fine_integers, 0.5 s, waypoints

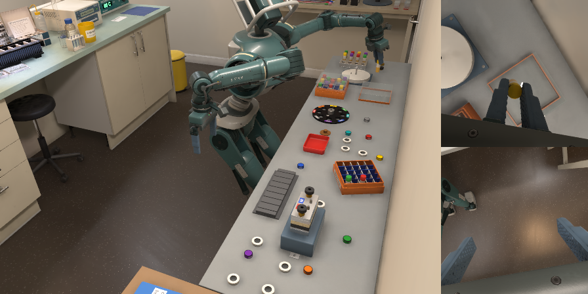R 57 -589 192, 0 0 -100, 0 -100 0, 110. L 493 377 163, 22 23 -95, 71 -70 -1, 17. Base. Camera 618 -1587 915, -38 75 -55, 90 42 -5
5728,-58948,19190,31407,1,-1,11000,49334,37683,16335,-27451,-11463,-4486,1702,0,0,0

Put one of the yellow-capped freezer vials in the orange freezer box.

5728,-58951,19183,31411,1,2,11000,59354,21006,16310,-27482,-11448,-4521,1232,-2,-54,0
